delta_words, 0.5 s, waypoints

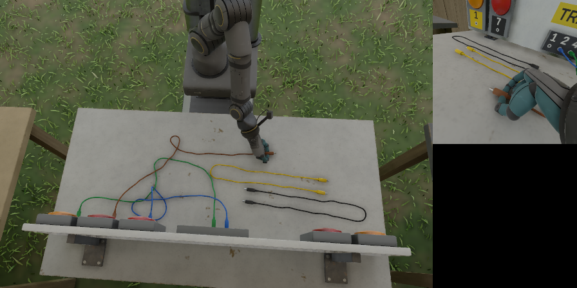R 151 1113 353, 53 85 -4, -7 0 -100, 3, tips 15 27 90, 15 47 92, 5 37 53. Base. Camera 1120, -3 94 34, 100 4 0

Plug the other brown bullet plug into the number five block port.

R left 87 up 54 near 71 tipaway 6 cw 20 tipleft 4 close 3t501506497i501493497m500500500
